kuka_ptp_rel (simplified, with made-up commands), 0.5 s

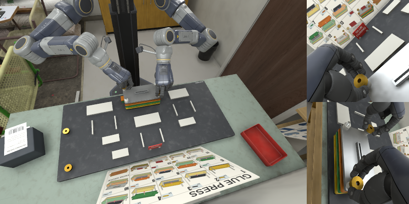R joints 51 69 -81 114 74 -69 -1, 419 -80 113, 0 0 -100, 51 86 0, 17, tips 15 30 124, 24 60 125, 7 64 125, -10 43 56, -22 42 51. L joints 36 65 -79 111 34 -84 53, 496 74 116, 8 -1 -100, -97 21 -8, 19, tips 16 -29 124, 24 -61 126, 6 -64 125, -10 -43 55, -22 -42 51. Torso joints 544. Base. Camera 870 -79 654, -51 18 -84, 25 97 5

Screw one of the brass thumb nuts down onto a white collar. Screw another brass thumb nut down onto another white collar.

R: PTP_REL {A1 -1.04, A2 -2.42, A3 -0.75, A4 4.92, A5 -13.90, A6 -3.75, A7 20.42}
R: GRIP(2.6)
L: PTP_REL {A1 2.59, A2 -0.35, A3 -0.64, A4 -0.10, A5 2.42, A6 4.66, A7 -5.84}
L: GRIP(3.4)
